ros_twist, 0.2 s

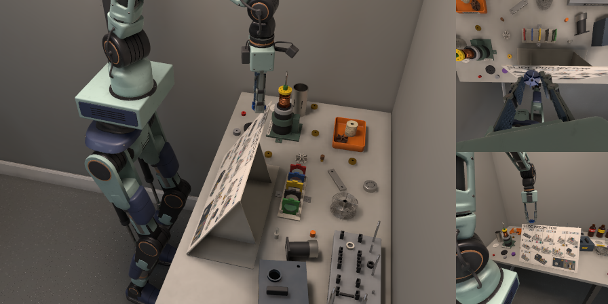R 451 -46 323, 0 0 -100, 33 -94 1, 39. Base. Camera 697 -1123 1109, -22 71 -66, 95 30 0

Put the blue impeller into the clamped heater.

twist: {linear: {x: 0.022, y: 0.237, z: 0.000}, angular: {x: 0.02, y: -0.03, z: 0.11}}
gripper: {position: 0.001}
cmd_vel: {linear: {x: 0.000, y: 0.000}, angular: {z: 0.00}}
